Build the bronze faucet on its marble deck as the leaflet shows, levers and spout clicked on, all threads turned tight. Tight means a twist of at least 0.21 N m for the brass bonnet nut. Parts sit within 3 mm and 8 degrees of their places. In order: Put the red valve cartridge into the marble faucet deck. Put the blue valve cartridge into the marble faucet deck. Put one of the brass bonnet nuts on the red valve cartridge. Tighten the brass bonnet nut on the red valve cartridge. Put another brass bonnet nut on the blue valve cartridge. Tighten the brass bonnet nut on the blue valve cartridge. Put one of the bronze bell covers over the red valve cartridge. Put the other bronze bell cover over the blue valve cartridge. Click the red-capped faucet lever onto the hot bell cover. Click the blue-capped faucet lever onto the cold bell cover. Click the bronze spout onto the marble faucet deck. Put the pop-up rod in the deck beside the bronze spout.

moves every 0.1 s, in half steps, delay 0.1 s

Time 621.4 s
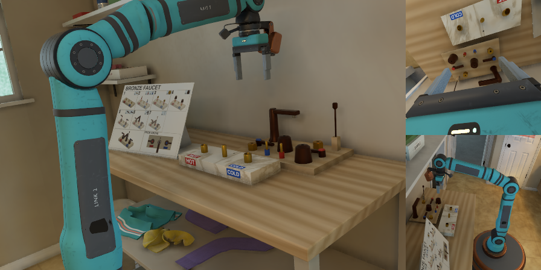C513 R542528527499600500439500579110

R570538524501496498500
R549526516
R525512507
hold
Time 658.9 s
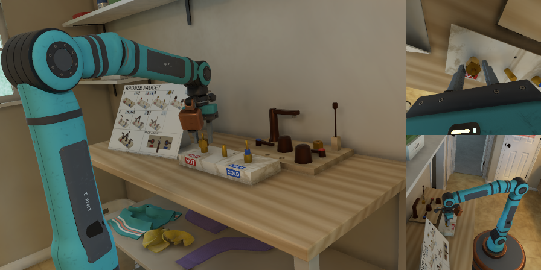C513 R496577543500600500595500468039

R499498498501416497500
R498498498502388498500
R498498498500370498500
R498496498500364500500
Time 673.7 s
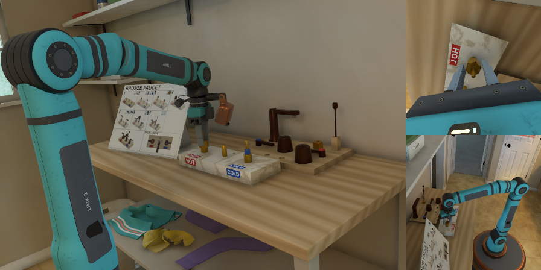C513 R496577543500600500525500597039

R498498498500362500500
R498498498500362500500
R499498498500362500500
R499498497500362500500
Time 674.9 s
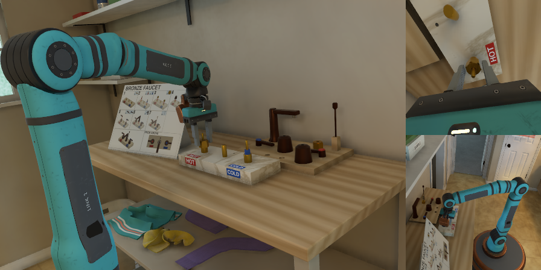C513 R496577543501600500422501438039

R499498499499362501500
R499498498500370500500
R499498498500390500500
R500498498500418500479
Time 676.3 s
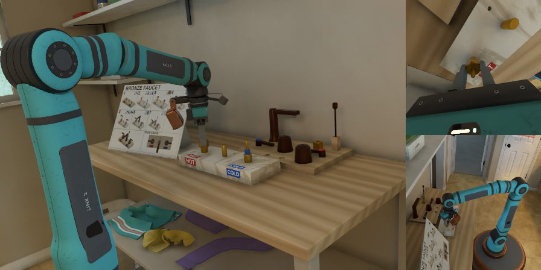C513 R496578543500600500495500400029

R500498498500636500500
R499498498500636500500
R499498498500636500500
R499498499501634501500
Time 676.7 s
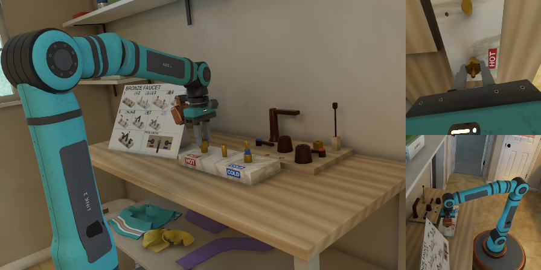C513 R496578543500600500419500441029

R498498499502634501500
R501498498502634501500
R500498498500634500500
R500498498500634500500
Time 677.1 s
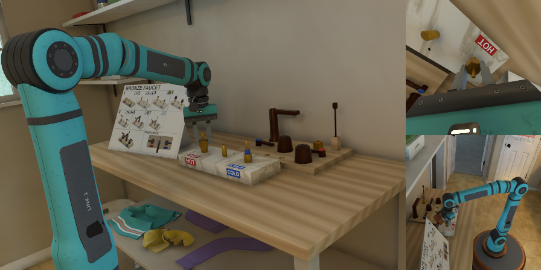C513 R496578543500600500401500517029

R499498498500634500500
R499498498500634500500
R499498498500634500500
R498498499500634500500
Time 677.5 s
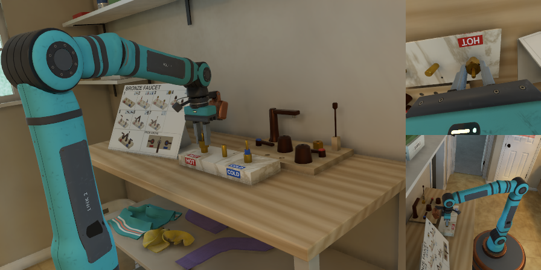C513 R496578543500600500436500577029

R498498499500634500500
R498498499500634500500
R500498498500634500500
R500498498500634500500
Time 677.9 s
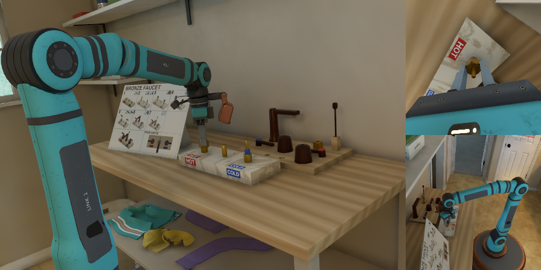C513 R496578543500600500521500598029

R499498498500634500500
R499498498500634500500
R499498498500634500500
R498498499500632500500
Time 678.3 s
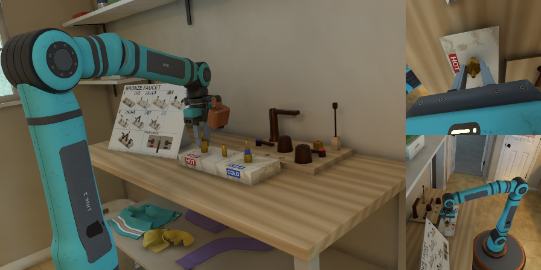C513 R496578543500600500579500561029

R498498499500614500500
R500498500500592500500
R500498498500556500500
R500498498500530500500
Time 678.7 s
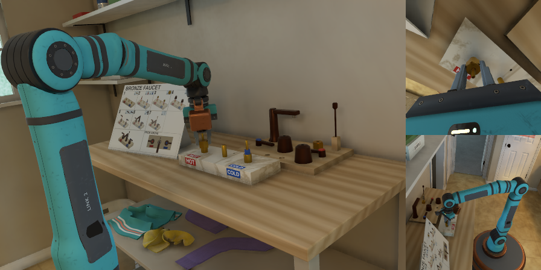C513 R496578543500600500600500495029

hold
hold
hold
hold
hold
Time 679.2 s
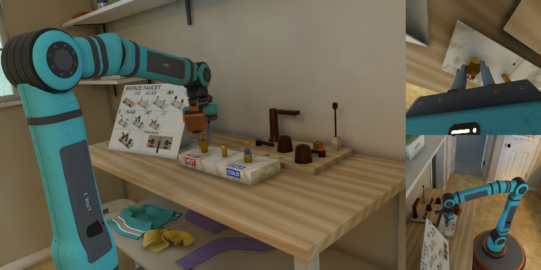C513 R496578543500600500599500483029

hold
hold
R500498498500502500510
hold
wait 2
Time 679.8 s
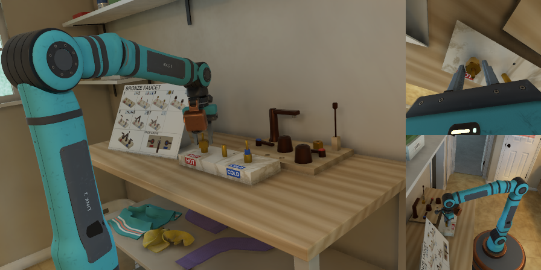C513 R496578543500600500598500482039

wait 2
R500484498
R500468498
R500438498
R505422495500496500500
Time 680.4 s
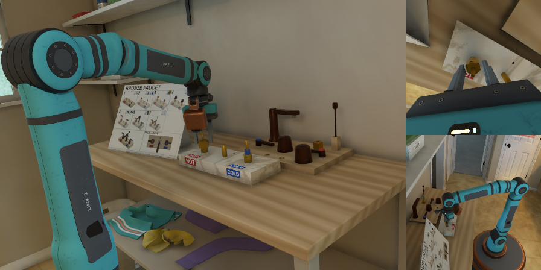C513 R496576543500600500598500482039

R536422485494478501500
R573440475488458500500
R602464467480436499500
R616480464474424496503
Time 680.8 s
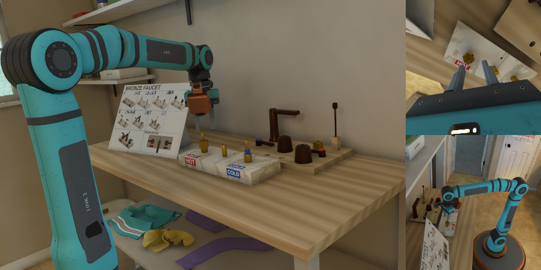C513 R501564541500600497600500493039

R619490461472418493500
R621494461473416490500
R622496463475416487500
R625496465476414484500
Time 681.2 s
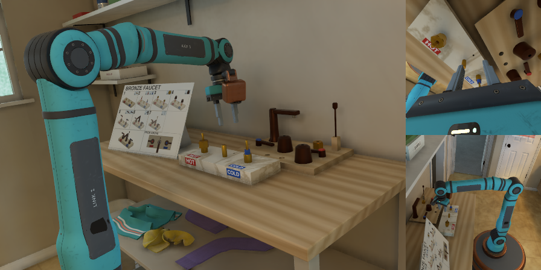C513 R524561535509598483590500544042

R625498468477414480500
R627500468480414477500
R627504474484416473500
R628508479489416473500
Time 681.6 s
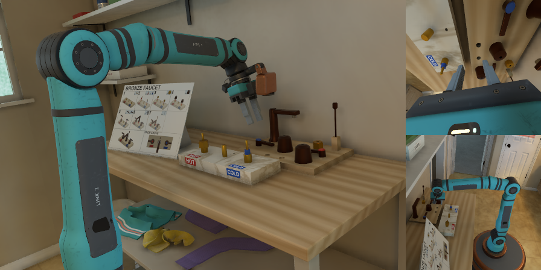C513 R543561530526594479562500579042

R625518486493414472500
R621528492493414470500
R613540502497414470500
R605552512501418469500
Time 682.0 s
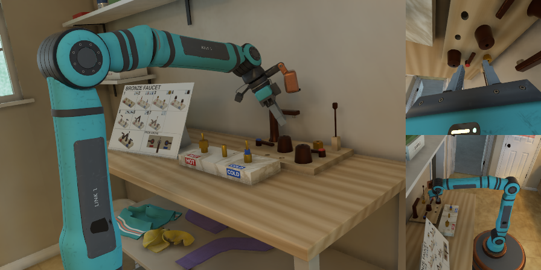C513 R564564528547588493516500599042

R589558517503428474500
R575558519504444478500
R552550517505464487500
R535540514
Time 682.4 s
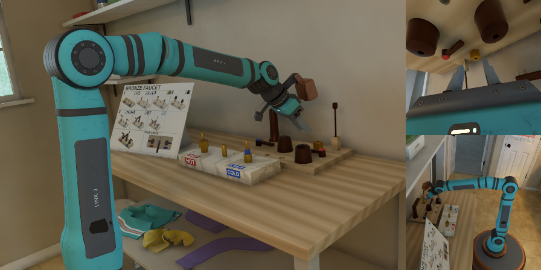C513 R582574531558579519469500595042

R518522508
R506508502
hold
hold
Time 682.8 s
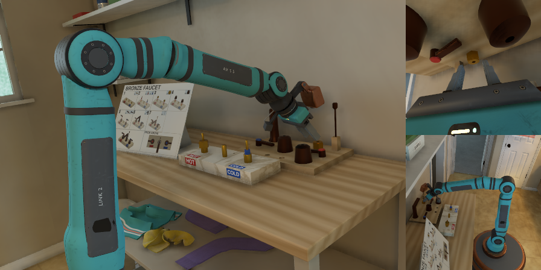C513 R586579532559578522465500594042

hold
hold
R499498502
hold
hold
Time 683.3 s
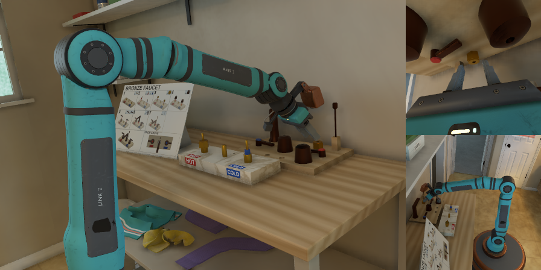C513 R586579532559578522465500594042

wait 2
R504506501
R511514504
R519526507
R524530509
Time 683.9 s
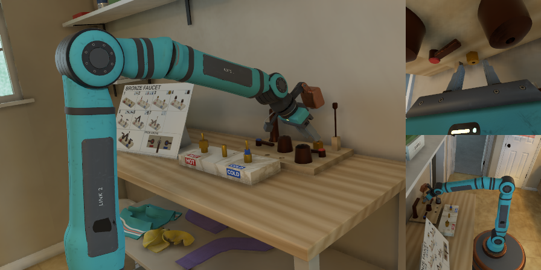C513 R587581533559578523465500594042

R522530508
R519524507
R511514504
hold
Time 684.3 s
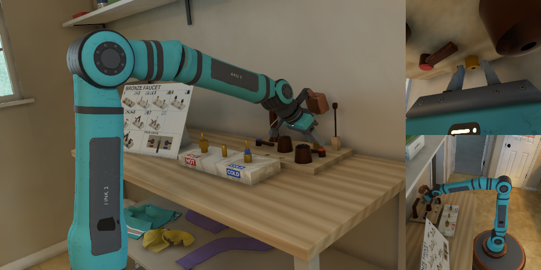C513 R591586534559578522465500594042

R501498498
R499498497500498500476
hold
R498498499
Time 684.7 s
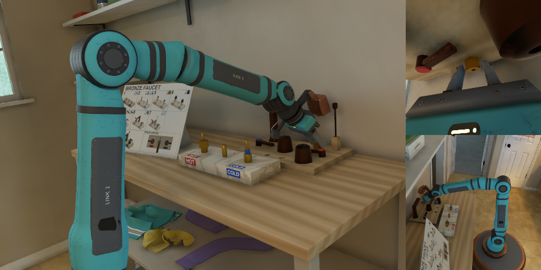C513 R591586534559578523465500593042

hold
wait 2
R498484499
R498466499501498498500
R496438500501486498500
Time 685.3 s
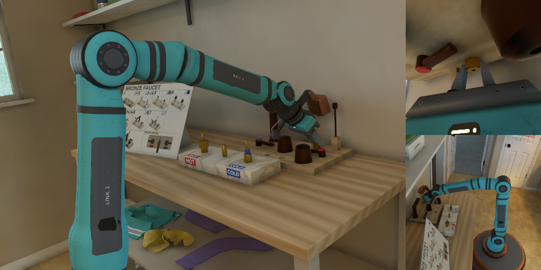C513 R591586534558578523464500593029

R491418501500472500500
R484408498500454500500
R476408495500444500500
R460412489500434500500
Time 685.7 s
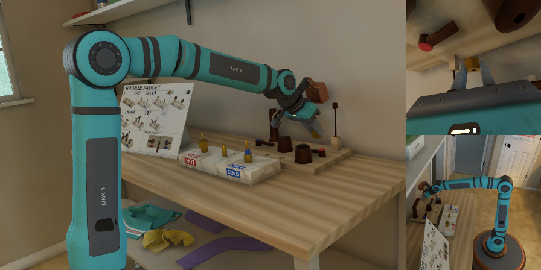C513 R590575535555578530452500588029

R441418480500428500500
R420428471500422500500
R399442459503416500500
R385460452501412502500
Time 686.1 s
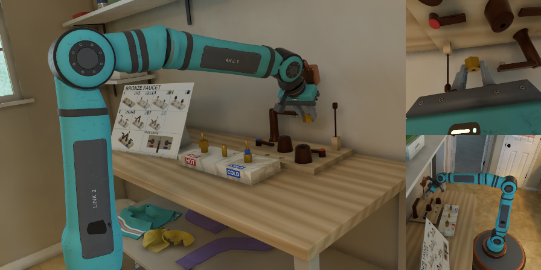C513 R582561532539578550421500561029

R375478446501408502500
R371492441498408501500
R371500437499408502500
R371502434498410502500
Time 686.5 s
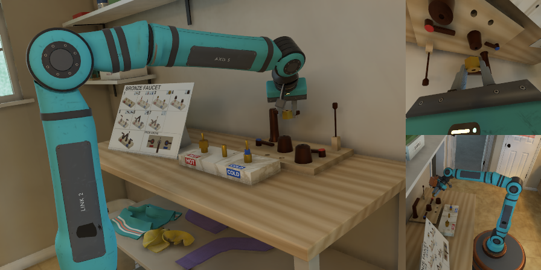C513 R562555523509577563401501512029

R373504433498410502500
R376508434498414502500
R388516439498424501500
R407526447497442503500
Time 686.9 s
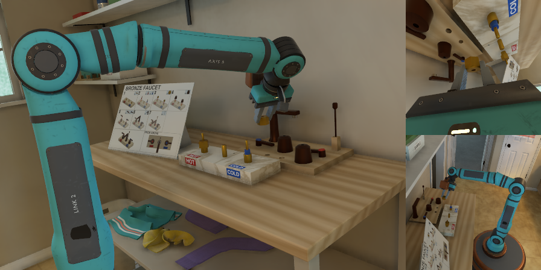C513 R538556511473578557411502455029

R439536465496464502500
R469536481
R490528493
hold
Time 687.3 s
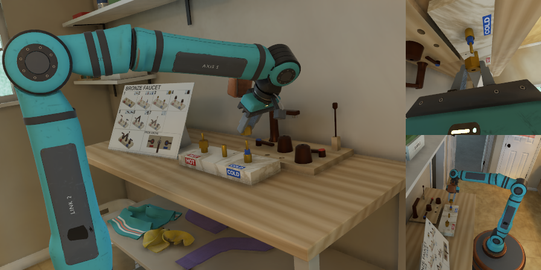C513 R528561506461578550422501438029

hold
hold
hold
R497502500
R496508499
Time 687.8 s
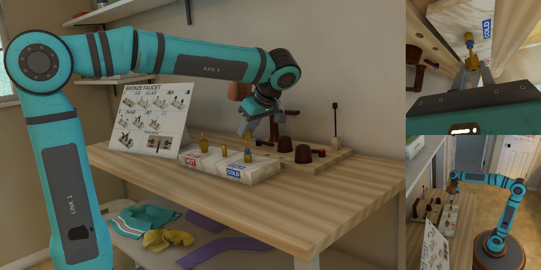C513 R528563505461578549422500438029

R496516499
R498522499
R498530499
R500536500
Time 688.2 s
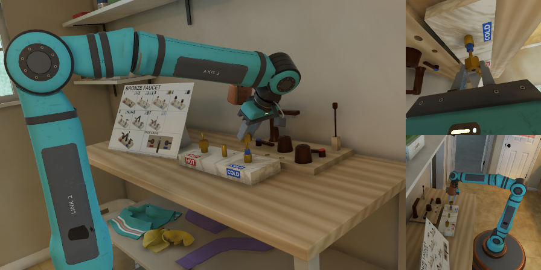C513 R528566505461578549422500438029

R498540499
R498538499
R498532499
R498524499
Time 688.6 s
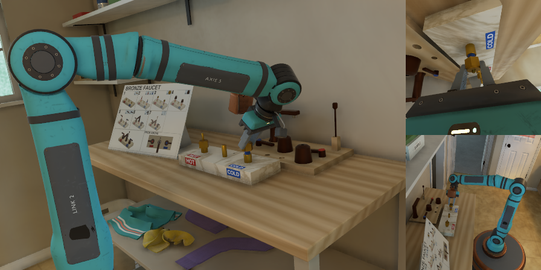C513 R528573505461578549422500438029

R498516499
R498508499
R498502499
hold
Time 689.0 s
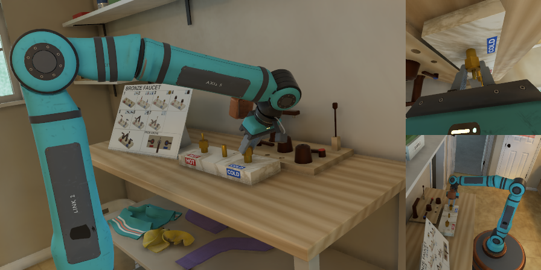C513 R528576505461578549422500438029

hold
R498502499500498500510
hold
hold
hold
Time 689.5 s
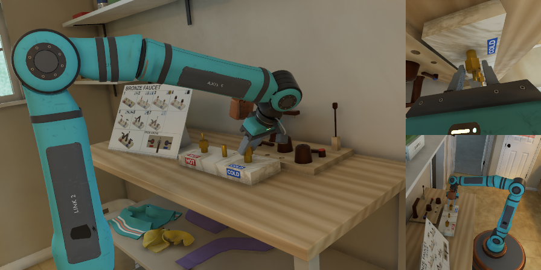C513 R528576505460578548422500437039

R497498500495500496500
R498500499488502490500
R498500499480502484500
R498502499478500480500
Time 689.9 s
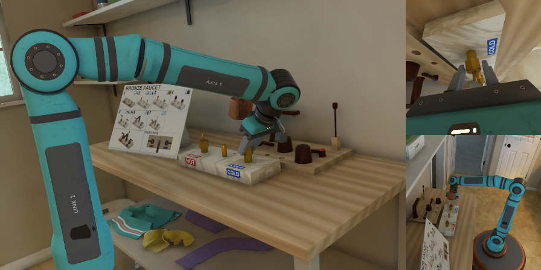C513 R528577505463581545422499437039

R500502500476500478500
R501504498475500480500
R500502497475500480500
R500502497475500480500
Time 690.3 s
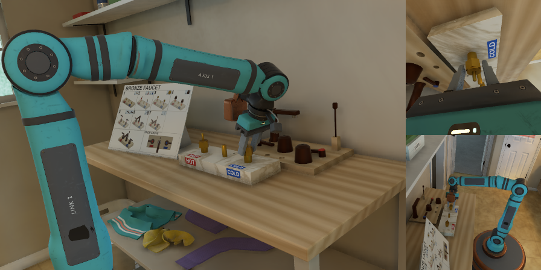C513 R528577505475592531422500437039

R500500497476500478500
R501500498475500477500
R500500497473500479500
R501500498475500480500
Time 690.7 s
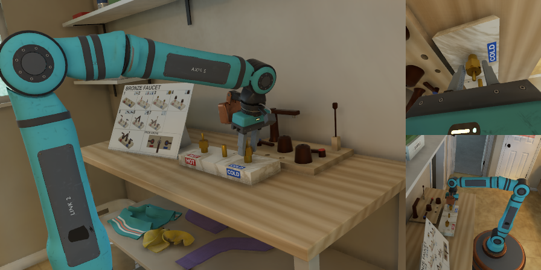C513 R528578505485597519422500437039

R500500497475500480500
R500498497476500478500
R500498497481490482500
R498498499489472488500
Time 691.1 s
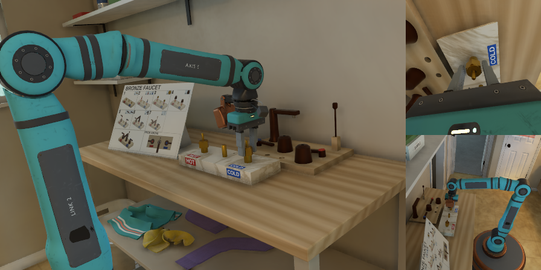C513 R529578505497600504422500437039

R498498499495444496500
R499498499499416499500
R499498499500396500500
R499498498500386500500
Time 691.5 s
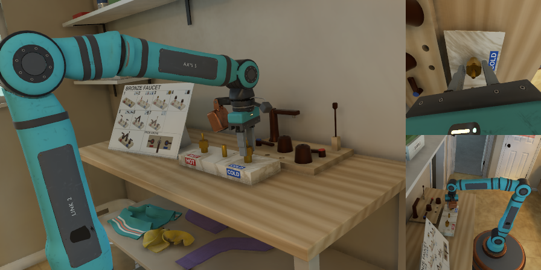C513 R529578505500600500456500410039

R499498498500396500500
R498498499500414500500
R498498500500442500479
R498498500500468500500
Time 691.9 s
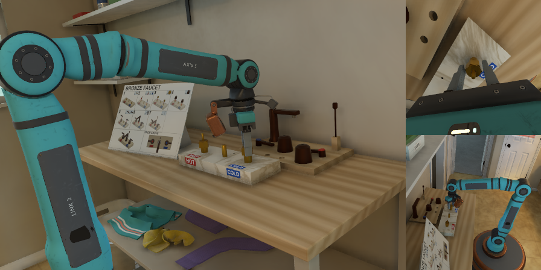C513 R529578504500600501506501400039

hold
hold
hold
hold
R500498500500524500500
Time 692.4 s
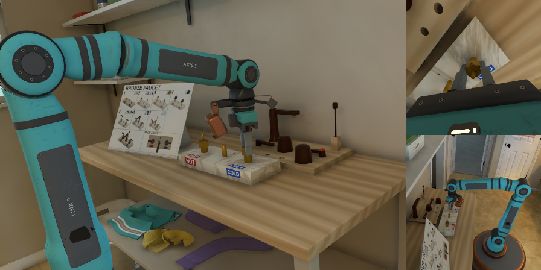C513 R529578504500600500515500401029

R500498500500552500500
R500498500500590500500
R500498500500616500500
R500498500500632500500
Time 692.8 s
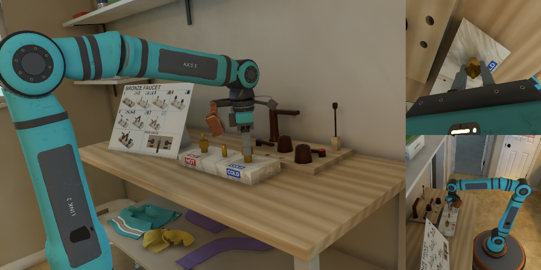C513 R529578504500600500483500402029

R500498500500638500500
R500498500500638500500
R500498500500640500500
R500498500500640500500
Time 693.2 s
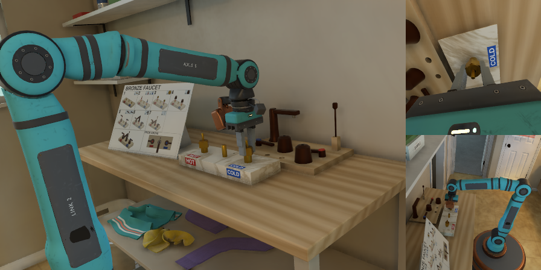C513 R529578504500600500412500453029

R500498500502640501500
R500498500502638501500
R500498500502638500500
R500498500502638500500
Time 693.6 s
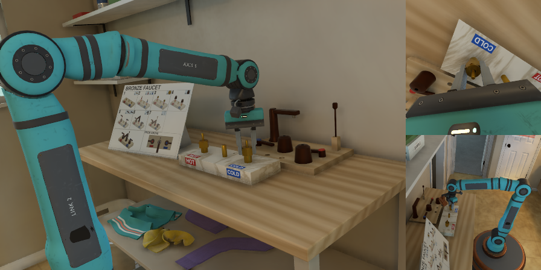C513 R528578504500600500403500523029

R500498500502640499500
R500498500502640499500
R500498500501640499500
R500498500501638498500
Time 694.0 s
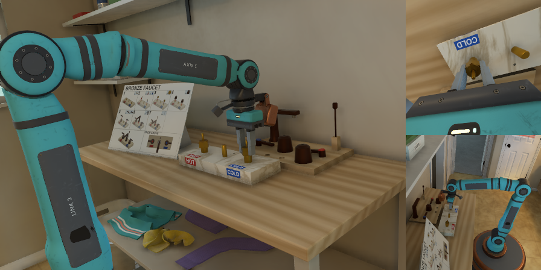C513 R528578504500600500450500587029

R500498500500638500500
R500498500502640500500
R500498500502640500500
R500498500502640500500
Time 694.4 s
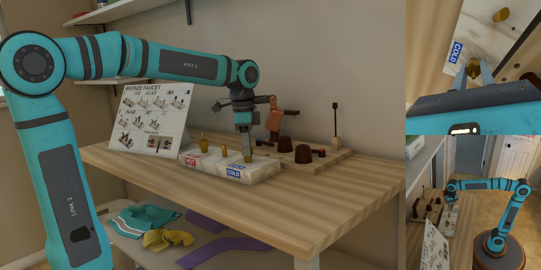C513 R528578504500600500540500592029

R500498500502638499500
R500498500502638499500
R500498500501638499500
R500498500501640498500
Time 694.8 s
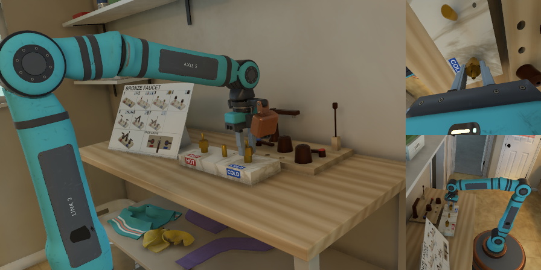C513 R528578504500600500594500534029

R500498500501640498500
R500498500500638500500
R500498500500622500500
R500498500500598500500
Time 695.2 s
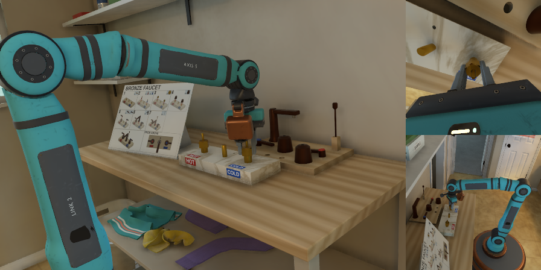C513 R528579504500600500590500456029

R500498500500562500500
R500498500500532500500
hold
hold
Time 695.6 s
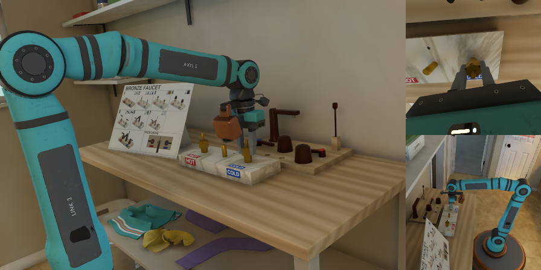C513 R528579504500600500575500434029

hold
R500498500500502500510
hold
hold
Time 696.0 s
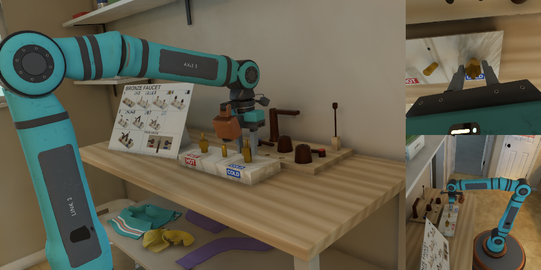C513 R529579504500600500575500433039

hold
R499498499500492500500
R499498499500468500500
R499498499499438499500
R497498500500404497500
